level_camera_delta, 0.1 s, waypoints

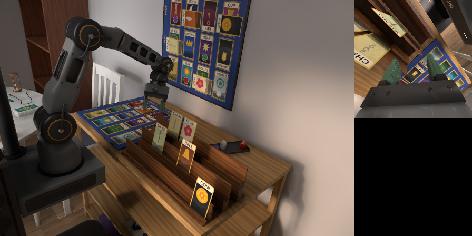R -74 443 991, -14 95 -29, -97 -19 -14, 60. Base. Camera 635, 3 44 90, 100 -6 0

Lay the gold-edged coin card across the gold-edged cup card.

R531492414507578493500 B500500500
